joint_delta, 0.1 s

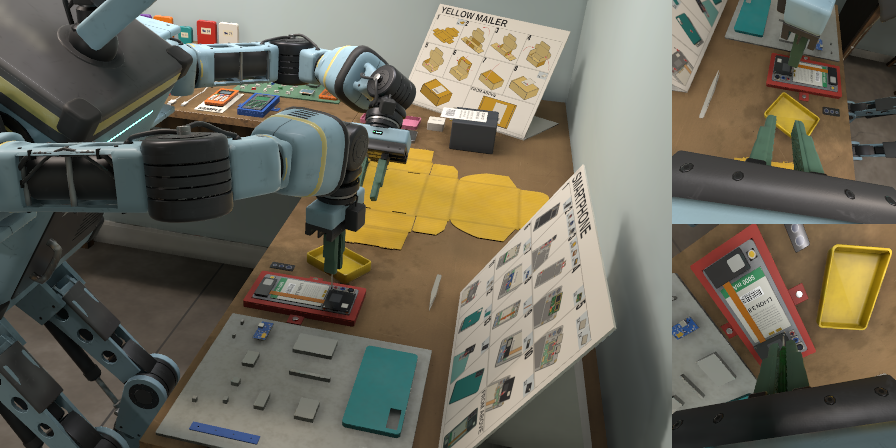R joints 132 8 -104 85 -78 79 88, 513 15 72, 0 0 -100, 24 97 0, 8. L joints 113 55 -80 97 -56 67 -59, 529 180 127, -4 -72 -70, -100 6 0, 20. Torso joints 346. Base. Camera 728 -940 676, -19 86 -48, 97 24 4

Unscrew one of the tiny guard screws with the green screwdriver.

R482502520499480514204492 L500500500499500500500500 B500500500
